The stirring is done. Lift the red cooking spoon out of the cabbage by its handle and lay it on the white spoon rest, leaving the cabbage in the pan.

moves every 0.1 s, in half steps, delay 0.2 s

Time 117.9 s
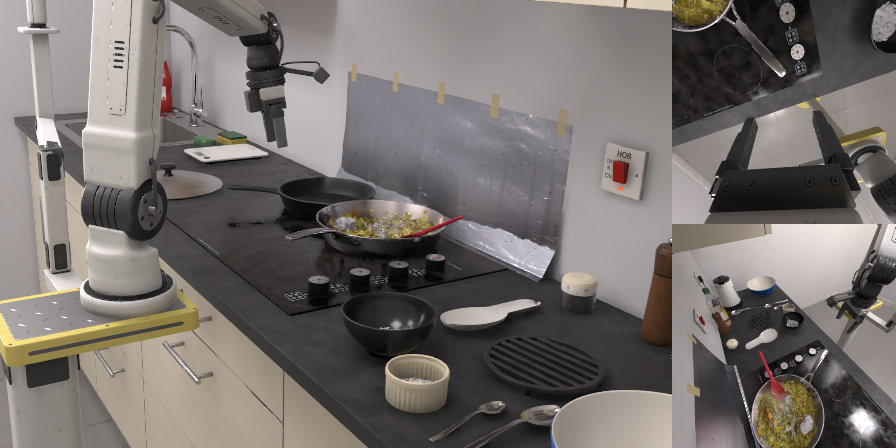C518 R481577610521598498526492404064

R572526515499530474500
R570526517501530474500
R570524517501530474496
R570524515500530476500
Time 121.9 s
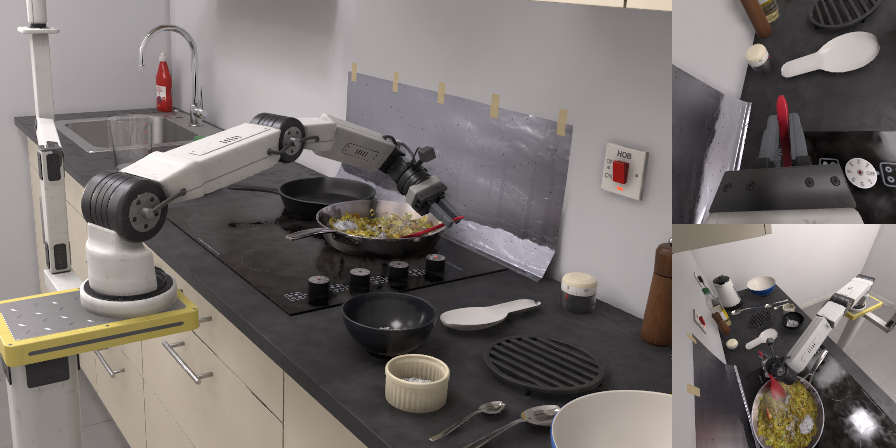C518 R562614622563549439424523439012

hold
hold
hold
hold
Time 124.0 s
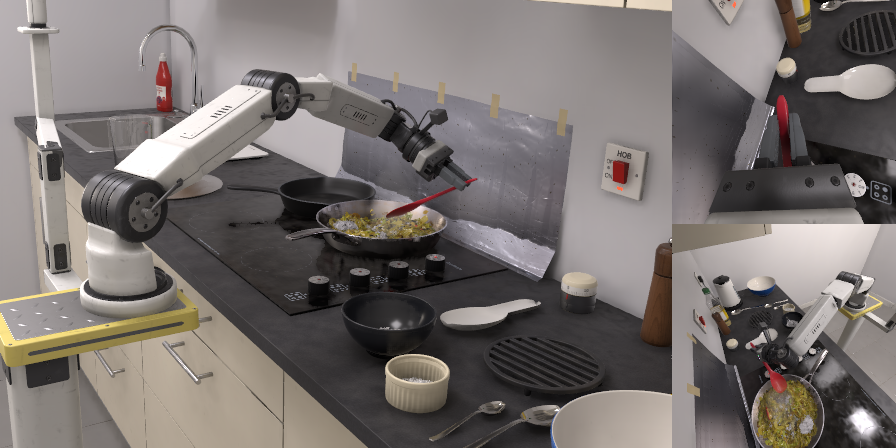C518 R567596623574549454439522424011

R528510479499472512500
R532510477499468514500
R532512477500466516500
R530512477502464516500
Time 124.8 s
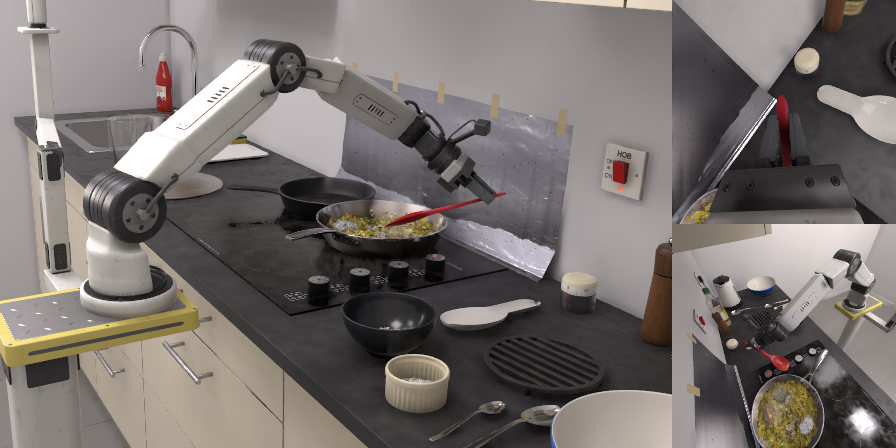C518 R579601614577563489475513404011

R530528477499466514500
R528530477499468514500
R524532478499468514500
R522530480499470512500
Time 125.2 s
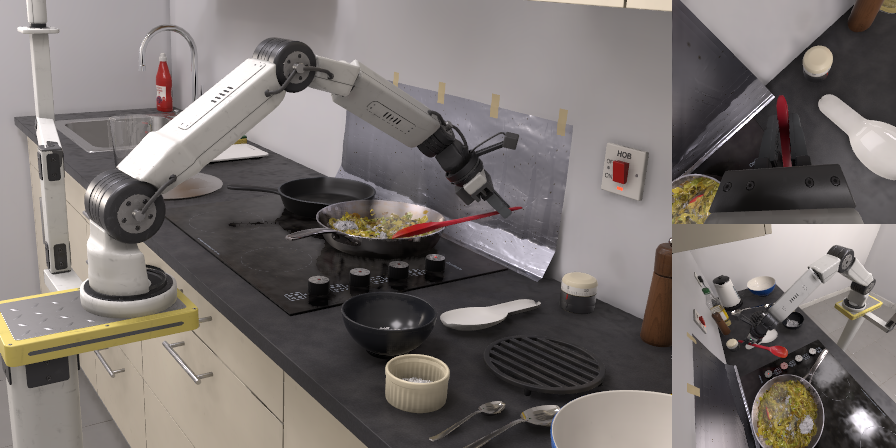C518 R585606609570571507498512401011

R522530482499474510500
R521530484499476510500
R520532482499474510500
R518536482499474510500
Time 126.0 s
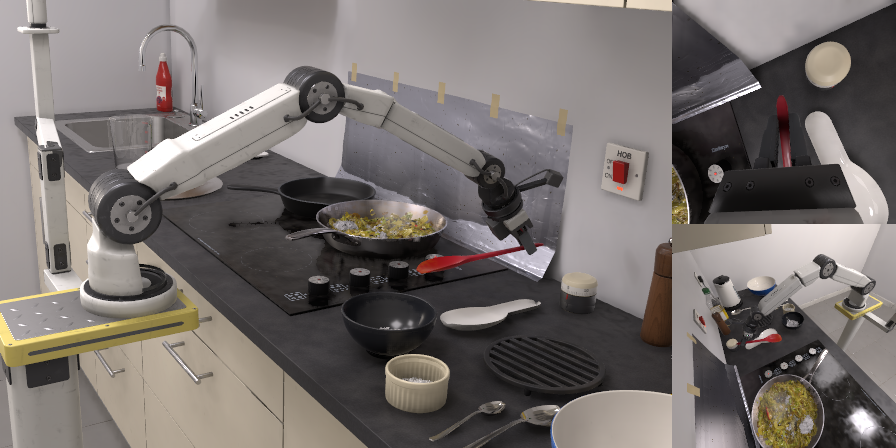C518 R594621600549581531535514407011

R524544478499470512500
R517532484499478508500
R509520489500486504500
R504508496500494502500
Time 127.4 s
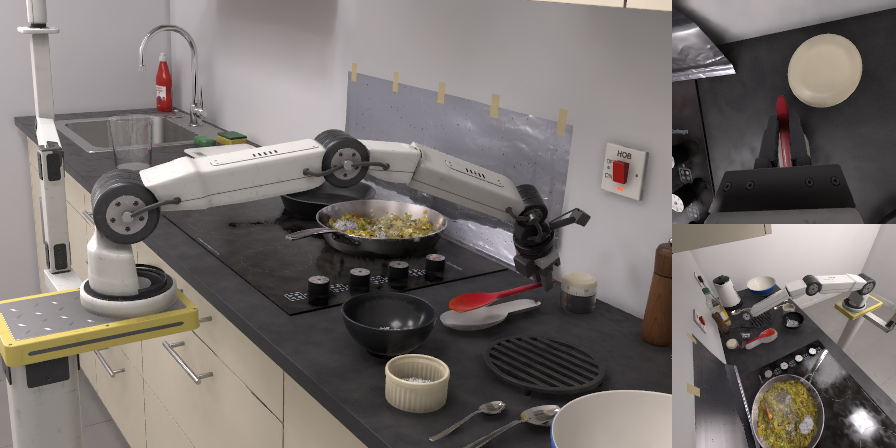C518 R600637595532586540555517418011

R500508500498500500500
hold
R500500500
hold
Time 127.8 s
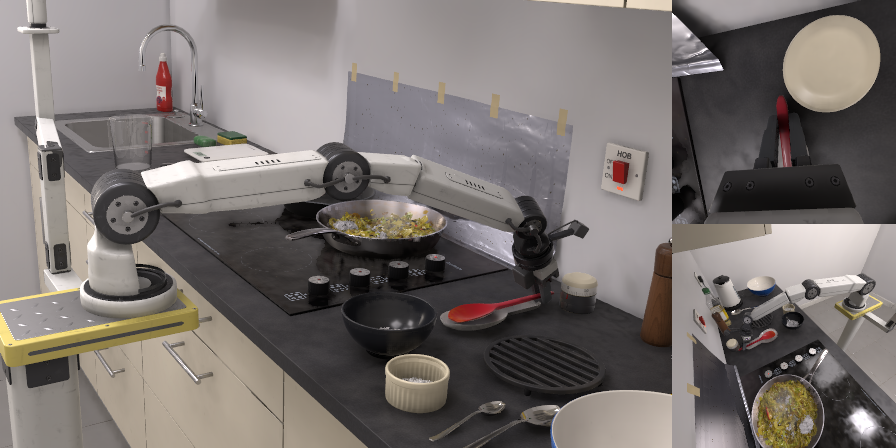C518 R600640595532587538555516418011

R500500500500500500514
R500500500
hold
hold
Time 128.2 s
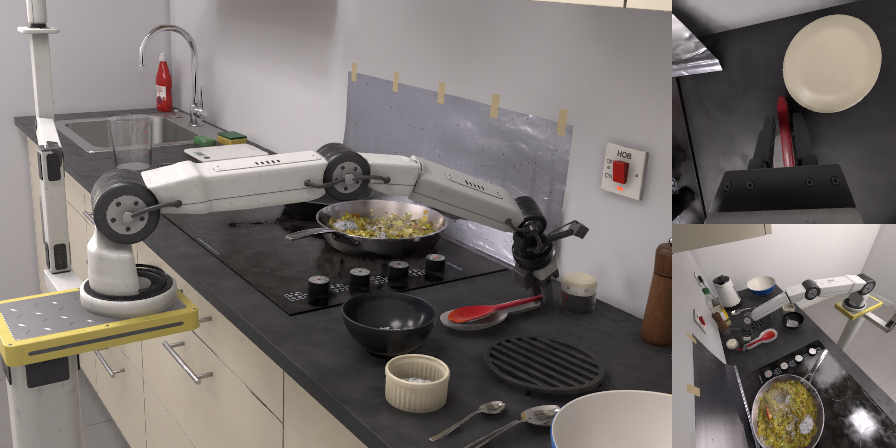C518 R600640595532587538555516418025

R500498498500500500504
R498490498
R495478494500500500510
R493462491
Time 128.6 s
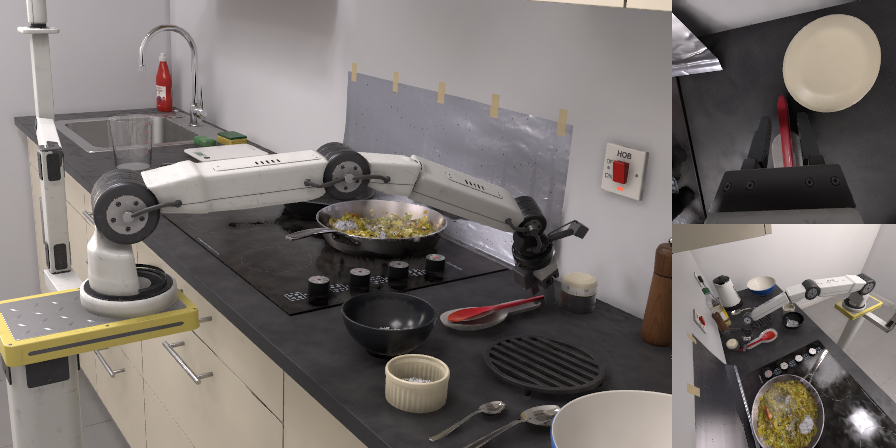C518 R600639595532587538555516418029

R490446485500500500515
R486430481
R486424481500500500510
R486430483
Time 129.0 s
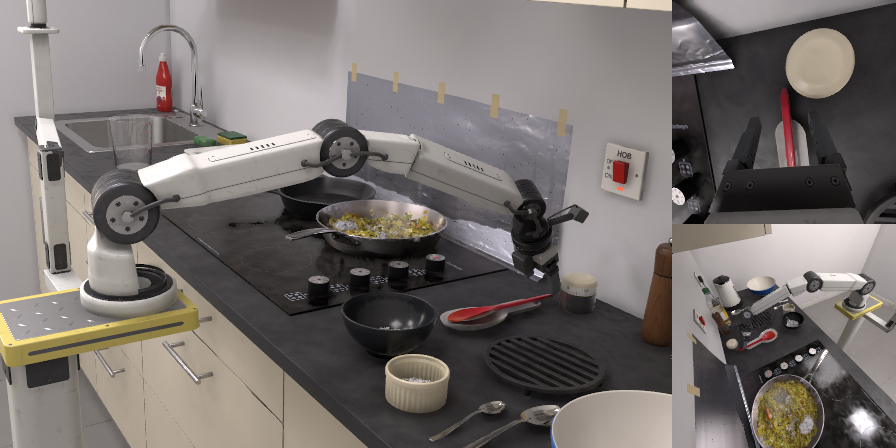C518 R597628592532587538555516418054

R488446485500500500504
R493464489
R495478494
R498490498
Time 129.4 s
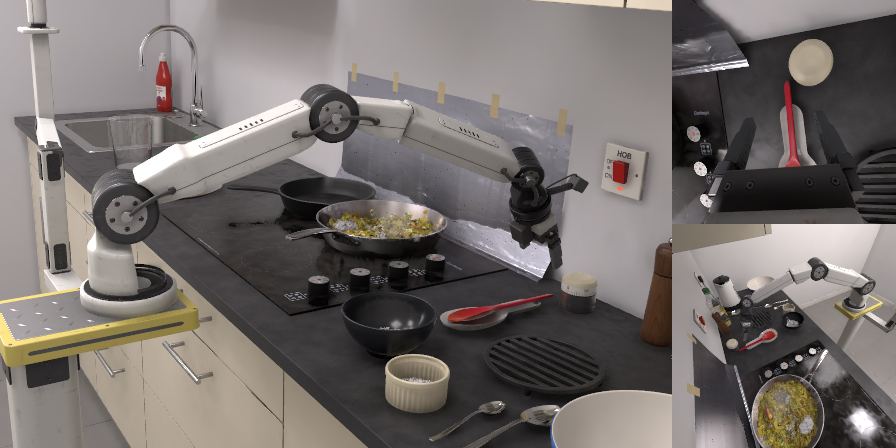C518 R595616589532587538555516418068

hold
hold
hold
hold
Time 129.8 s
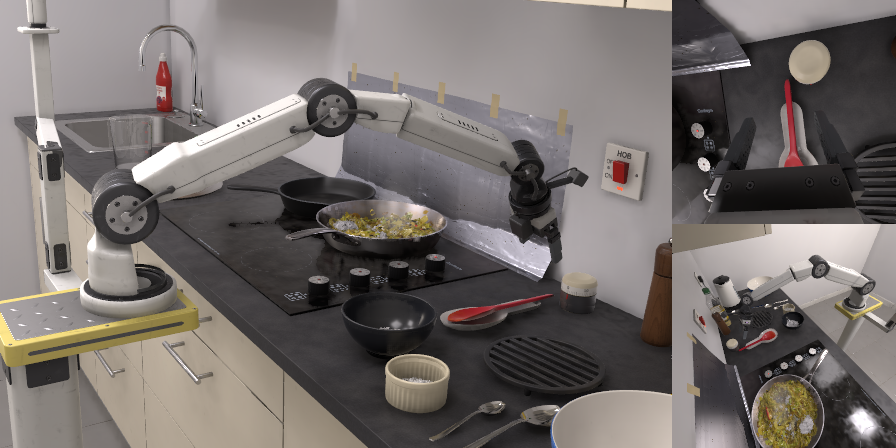C518 R595615589532587538555516418068

hold
hold
hold
hold
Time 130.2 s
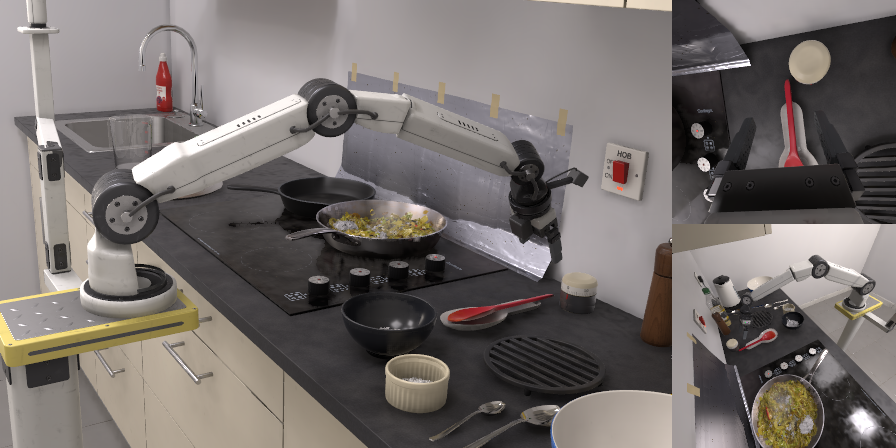C518 R595615589532587538555516418068

hold
hold
hold
hold
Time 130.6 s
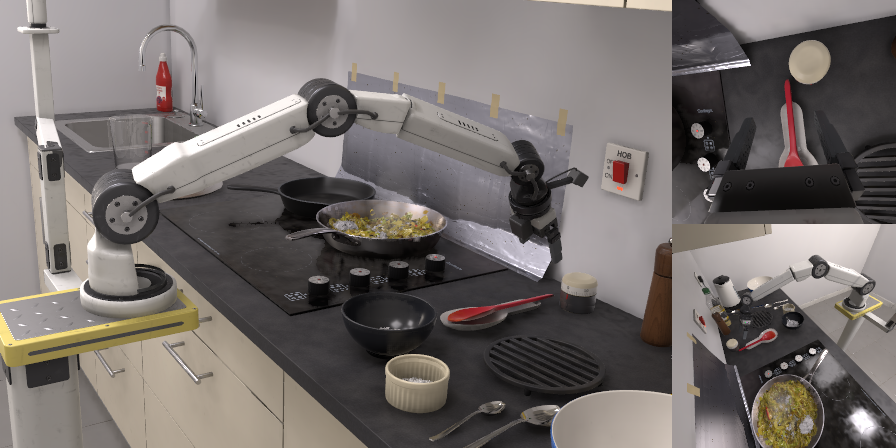C518 R595615589532587538555516418068

done
